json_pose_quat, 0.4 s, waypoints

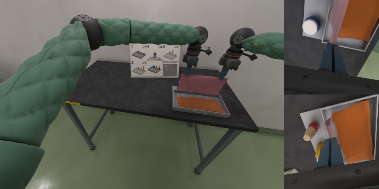R 732 -447 174, 0 0 -100, -99 16 0, 2. L 764 -255 175, 0 1 -100, -99 16 0, 2. Base. Camera 149 -4 513, 77 3 -64, 3 -100 -1
{"right": {"position": [0.732, -0.447, 0.174], "rotation": [0.000, -0.646, 0.763, 0.000], "gripper": 0.002}, "left": {"position": [0.764, -0.255, 0.175], "rotation": [0.003, -0.648, 0.761, 0.000], "gripper": 0.002}, "base": [0.000, 0.000, 0.000]}

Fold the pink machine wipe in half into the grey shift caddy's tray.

{"right": {"position": [0.732, -0.448, 0.174], "gripper": 0.000}, "left": {"position": [0.763, -0.256, 0.175], "rotation": [0.005, -0.648, 0.761, 0.001], "gripper": 0.000}, "base": [0.000, 0.000, -0.001]}
